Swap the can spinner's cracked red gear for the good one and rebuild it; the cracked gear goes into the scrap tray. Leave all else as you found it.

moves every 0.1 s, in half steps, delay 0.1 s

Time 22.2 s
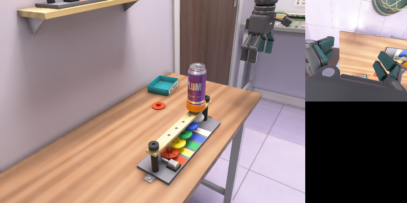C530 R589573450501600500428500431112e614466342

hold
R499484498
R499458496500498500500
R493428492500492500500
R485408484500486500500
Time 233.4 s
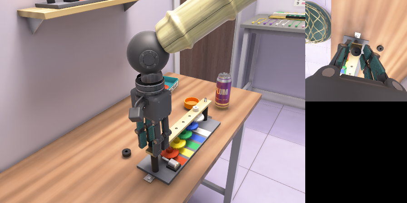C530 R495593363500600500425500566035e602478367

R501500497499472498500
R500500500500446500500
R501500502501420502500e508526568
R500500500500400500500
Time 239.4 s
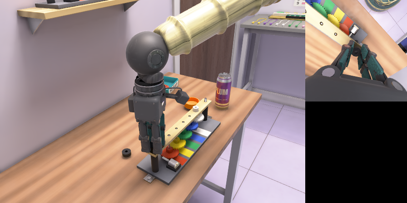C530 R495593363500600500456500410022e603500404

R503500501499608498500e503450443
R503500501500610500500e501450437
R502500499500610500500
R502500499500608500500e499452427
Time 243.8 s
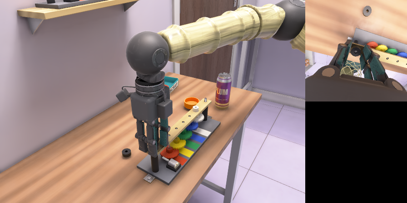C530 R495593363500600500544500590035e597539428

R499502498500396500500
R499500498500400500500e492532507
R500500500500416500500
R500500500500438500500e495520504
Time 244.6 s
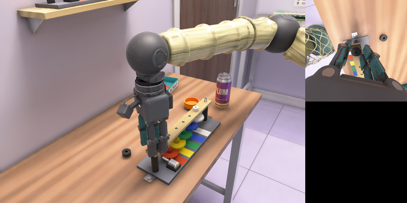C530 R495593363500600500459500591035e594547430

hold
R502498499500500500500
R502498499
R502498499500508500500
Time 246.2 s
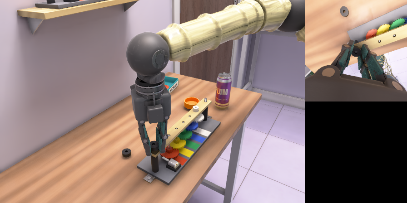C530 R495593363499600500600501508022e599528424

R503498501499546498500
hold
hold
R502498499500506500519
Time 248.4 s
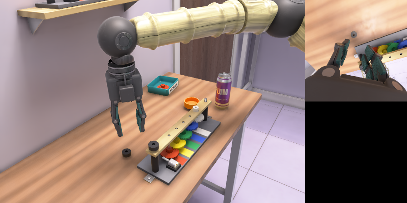C530 R477591378500600500595500531045e589535421

R477586518501484502500
R489574511501492502500
R497550503
R499524498
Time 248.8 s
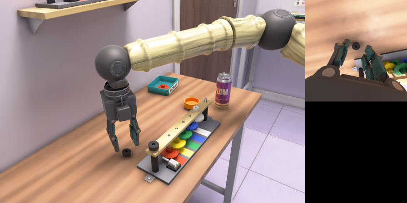C530 R474606381500600500592500538045e586543423

R501508497500500500500
hold
hold
R500520500500500500496e498516505
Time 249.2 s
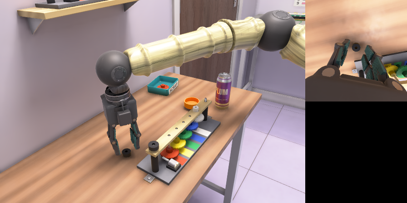C530 R474607380500600500592500538045e586543423

R500538500e497524508
R500538500e499520507
R500522500
R502512499
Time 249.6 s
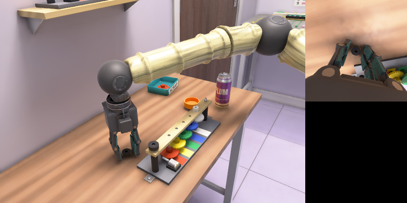C530 R474614380500600500592500539041e586547424

hold
hold
R500498500500500500460
R500498500500500500460
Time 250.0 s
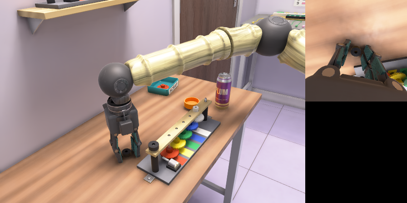C530 R474615380500600500592500538037e586547424

R500500500500500500463
hold
hold
hold
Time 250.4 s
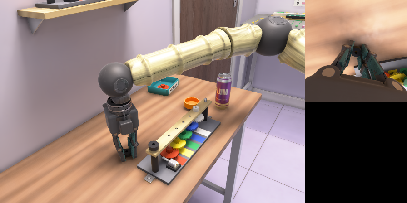C530 R474615380500600500592500539022e586547424

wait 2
R500488500
R500472500
R505444502500498500500e509476496
R513420506500494500500e517470500
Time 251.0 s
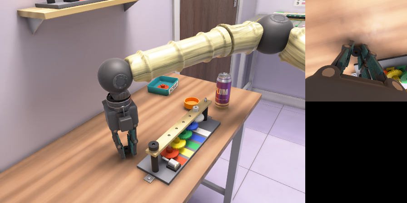C530 R474609381500600500592500539022e587544424

R527410515500488500500e533462506
R543414526500482500500e545464516
R560428536500476500500e561474529
R573446544499470498500e571484538
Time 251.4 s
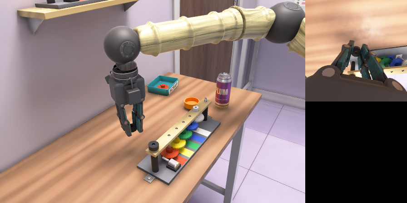C530 R483591386499600500586501551022e597537428

R579462548499466498500e577494542
R582474549499464498500e580504544
R585488550499464498500e582510543
R585494550499464498500e583514540
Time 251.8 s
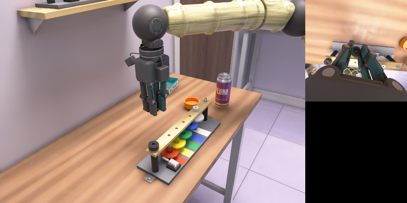C530 R501584397499600500570501571022e614537437

R585498550501464497500e584516538
R583502551501464497500e583520536
R583504551499466498500e584522533
R585506550499466498500e587524530
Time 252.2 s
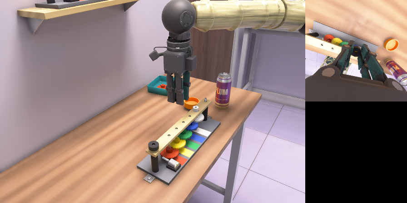C530 R519584408500600500549500587022e633541445

R585508550500464500500e590526526
R579508548500466500500e584528522
R565514539499472498500e567526516
R545518527501480497500e548520511
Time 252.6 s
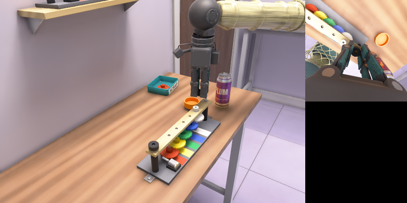C530 R536586418499600499526501597022e651547450

R522518513501490497500
R505514502
R498510501500500500500
hold
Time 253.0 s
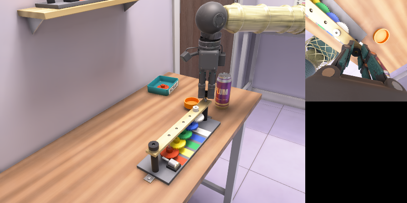C530 R539589420500600500522500598022e654549450

hold
R499498498
hold
hold
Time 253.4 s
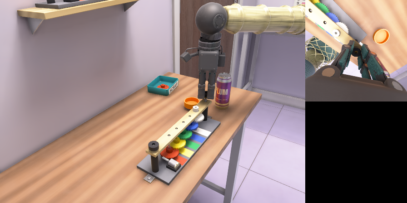C530 R539589420500600500522500598022e654549450

hold
R499500498
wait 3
R500506500
R500514500
R499518498
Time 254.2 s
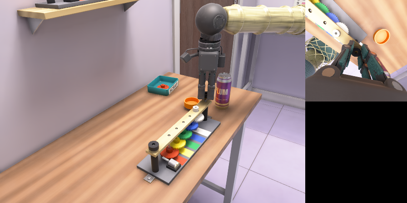C530 R539591420500600500522500598022e654549451

R499514498
R500506500
hold
hold
R499504498500526500500e500500500
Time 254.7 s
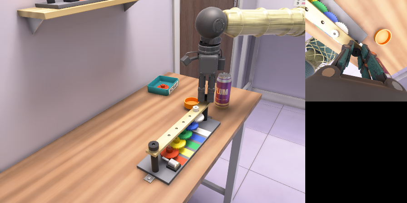C530 R539592420500600500522500598022e654550451

R499504498500554500500
R499504498500578500500e505486496
R499504498500596500500
R500504500500604500500e504480494
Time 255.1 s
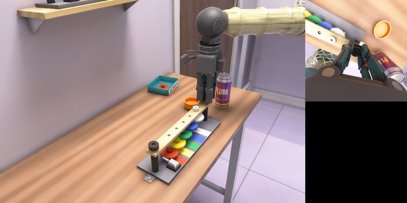C530 R539592420500600500562500579022e655547450

R500504500500604500500
R500504500499604498500e501480493
R499504498499604498500
R499504498500604500500e503478492
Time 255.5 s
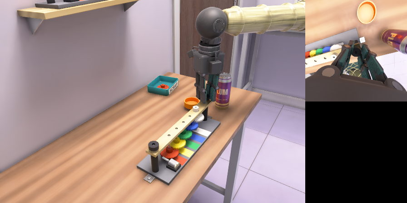C530 R539592420500600500599500513022e656542448

R499504498500604500500
R500504500500602500500e503478492
R500504500500604500500
R500504500500604500500e503476490
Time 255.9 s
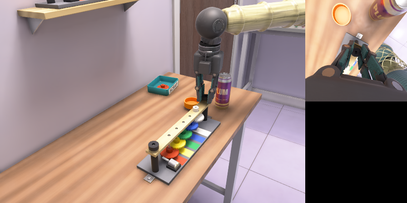C530 R539592420500600500580500440022e657536446

R500504500500604500500
R500504500500604500500e502474488
R499504498500604500500
R500504500500604500500e504474488
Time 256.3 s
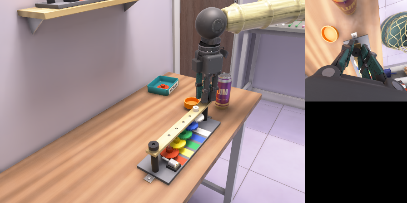C530 R539593420500600500514500401022e657530443

R502504499500604500500
R502504499500604500500e502470484
R501504497500604500500
R499504498500604500500e500470483
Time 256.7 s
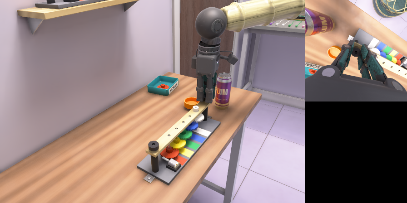C530 R539593420500600500441500419022e657523440

R499504498500604500500
R501504497498604501500e499468481
R501504497500602500500
R501504497500602500500e497464477
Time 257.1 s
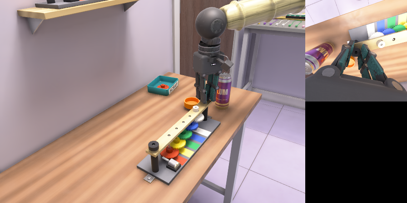C530 R539593420500600500401500484022e657515435

R501504497498604501500
R501504497498604501500e495462472
R501504497500600500500e494462470
R501504497500586500500
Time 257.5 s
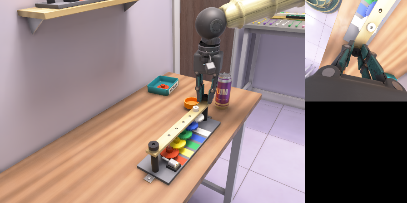C530 R539593420500600500418500557022e656507429

R501504497500568500500e494472479
R501504497500538500500
R501504497500514500500
hold
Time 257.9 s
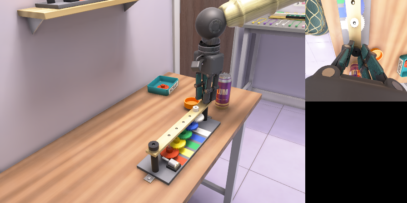C530 R539593420500600500448500585022e655503426

hold
R501504497500498500513
hold
hold
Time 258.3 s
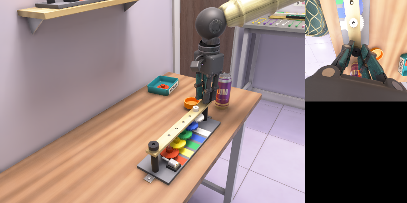C530 R539593420500600500448500585032e655503426

hold
R498500501500496500500
R498500501500474500500
R500500500500446500500e506524519
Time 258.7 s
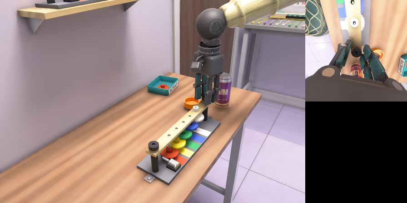C530 R539593420500600500445500583035e655504427

R500498500500418500500e507538529
R500500500500400500500e506544532
R499500498500394500500e506542530
R499500498500392500500e503542529
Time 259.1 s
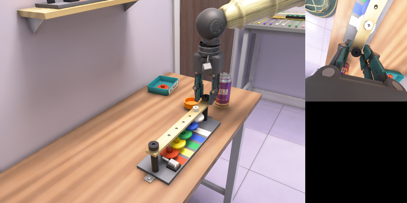C530 R539593420500600500406500534035e657512433

R500500500500392500500e502542527
R500500500500394500500e501540525
R500500500500392500500e501538523
R499500498500392500500e500536522
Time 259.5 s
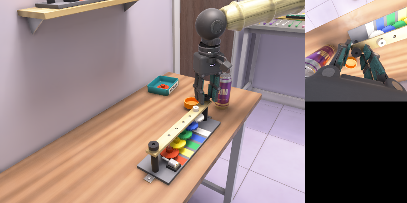C530 R539593420500600500411500455035e657521439

R499500498500392500500e499536520
R500498500500392500500e498536518
R497500499500392500500
R497500499500392500500e498532516
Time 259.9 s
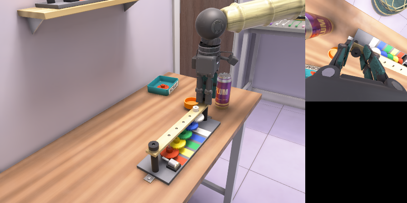C530 R539593420500600500472500404035e657528442

R500498500500396500500
R502500499500396500500e500532515
R499500498501396502500
R498502501500398500500e496530512
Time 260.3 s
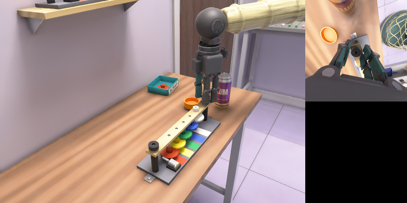C530 R539593420500600500549500413035e657535446

R500500500500398500500
R500500500500398500500e496528510
R499498498502398499500
R499500498500396500500e497526510
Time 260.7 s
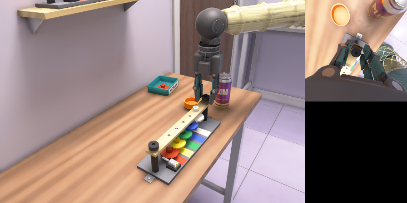C530 R539593420500600500596500471035e656540448

R499500498500396500500
R500500500500398500500e497528510
R500498500500398500500
R500500500500398500500e497526508
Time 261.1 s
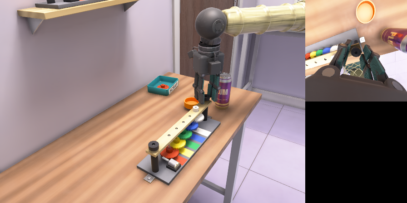C530 R539593420500600500589500546035e655546449

R499498498500398500500
R500500500500398500500e494524507
R500498500500402500500
R500502500500416500500e496520506
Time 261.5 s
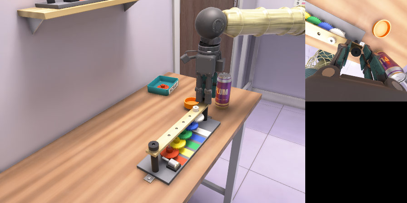C530 R539593420500600500532500595035e654551451

R499500498500440500500
R499500498500470500500
hold
hold
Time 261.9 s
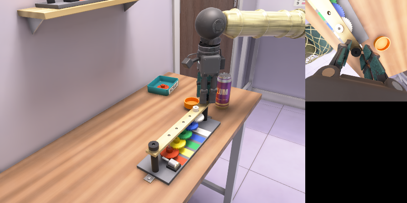C530 R539593420500600500495500600035e654552451

R500500500500502500465
hold
R499500498500500500500
hold
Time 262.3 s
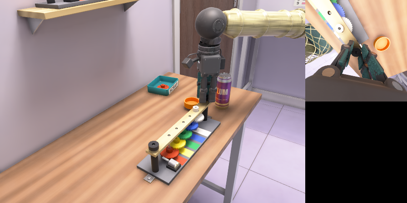C530 R539593420500600500496500600023e654552451

R500498500500510500500
R500500500500536500500
R500500500500562500500e503488497
R500500500500584500500e503488497
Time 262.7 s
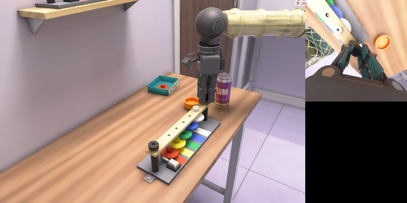C530 R539593420500600500514500599023e654550451

R499500498500598500500
R499500498500602500500e504480494
R500500500500602500500
R500500500500602500500e504480494
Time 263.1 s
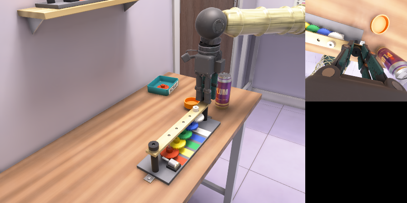C530 R539593420500600500576500565023e655546450

R500500500500602500500
R500500500500602500500e503478492
R499500498500604500500
R499500498500604500500e503478492
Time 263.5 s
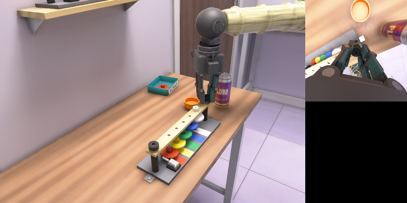C530 R539593420500600500600500494023e656541448

R499500498500602500500
R500500500500602500500e503476490
R500500500500604500500
R500500500500604500500e502474488
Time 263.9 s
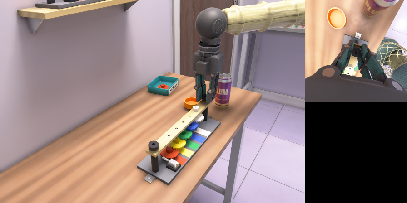C530 R539593420500600500567500425023e657535446

R499500498500602500500
R500500500500604500500e501472487
R499500498500606500500
R500500500500608500500e501470487
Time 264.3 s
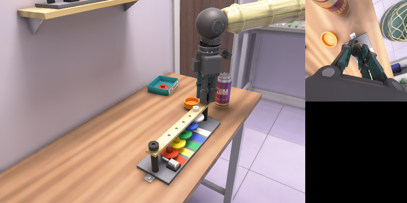C530 R539593420500600500495500400023e657528442

R500500500500608500500
R500500500498608501500e500468483
R499500498500608500500e500470483
R499500498500608500500
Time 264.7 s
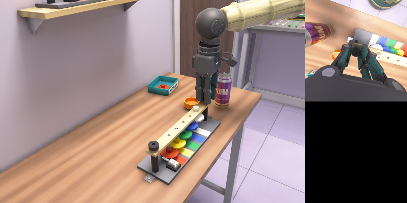C530 R539593420500600500424500435023e657521439

R499500498498608501500e500464478
R499500498500608500500e500466478
R500500500500608500500
R500500500500608500500e497458471
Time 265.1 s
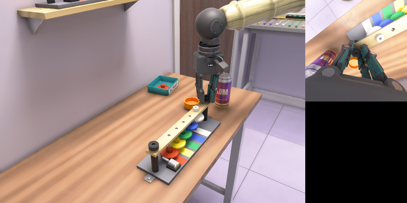C530 R539593420500600500401500511022e656513433

R499500498500608500500e497460471
R499500498500596500500
R499500498500578500500e497468475
R499500498500552500500
